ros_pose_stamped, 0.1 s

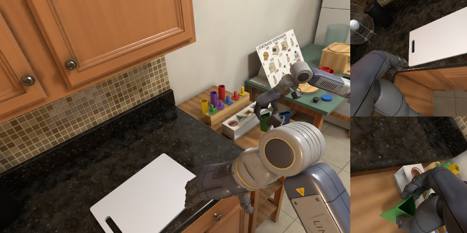R 466 -317 128, 0 -1 -100, 98 21 -1, 25, tips 15 22 124, 24 64 126, 7 61 125, -10 40 63, -21 39 57. L 496 274 336, 0 0 -100, -100 0 0, 96, tips 15 12 123, 21 -106 124, 4 -106 125, -13 -107 122, -28 -104 102. Base. Camera 401 558 795, 41 -70 -59, -90 -41 -15
right_pose: {position: {x: 0.4660, y: -0.3168, z: 0.1276}, orientation: {x: 0.627, y: 0.779, z: -0.004, w: 0.000}}
right_gripper: {position: 0.0255}
right_thumb: {thumb_x: 0.0151, thumb_y: 0.0219, thumb_z: 0.1242}
right_index: {index_x: 0.0245, index_y: 0.0642, index_z: 0.1256}
right_middle: {middle_x: 0.0065, middle_y: 0.0606, middle_z: 0.1255}
right_ring: {ring_x: -0.0098, ring_y: 0.0400, ring_z: 0.0633}
right_little: {little_x: -0.0210, little_y: 0.0394, little_z: 0.0569}
left_pose: {position: {x: 0.4961, y: 0.2745, z: 0.3362}, orientation: {x: 0.707, y: -0.707, z: 0.000, w: 0.001}}
left_gripper: {position: 0.0960}
left_thumb: {thumb_x: 0.0151, thumb_y: 0.0120, thumb_z: 0.1231}
left_index: {index_x: 0.0211, index_y: -0.1057, index_z: 0.1242}
left_middle: {middle_x: 0.0040, middle_y: -0.1062, middle_z: 0.1253}
left_ring: {ring_x: -0.0125, ring_y: -0.1069, ring_z: 0.1215}
left_little: {little_x: -0.0281, little_y: -0.1044, little_z: 0.1022}
base: {forward: 0.0000, left: 0.0000, turn_left: 0.000}

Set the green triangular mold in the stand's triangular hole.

right_pose: {position: {x: 0.4934, y: -0.3288, z: 0.1459}, orientation: {x: 0.690, y: 0.724, z: 0.000, w: 0.001}}
right_gripper: {position: 0.0105}
right_thumb: {thumb_x: 0.0152, thumb_y: 0.0322, thumb_z: 0.1223}
right_index: {index_x: 0.0232, index_y: 0.0593, index_z: 0.1244}
right_middle: {middle_x: 0.0064, middle_y: 0.0553, middle_z: 0.1232}
right_ring: {ring_x: -0.0099, ring_y: 0.0401, ring_z: 0.0609}
right_little: {little_x: -0.0200, little_y: 0.0394, little_z: 0.0549}
left_pose: {position: {x: 0.4963, y: 0.2746, z: 0.3361}, orientation: {x: 0.707, y: -0.707, z: 0.000, w: 0.001}}
base: {forward: 0.0001, left: 0.0002, turn_left: 0.001}
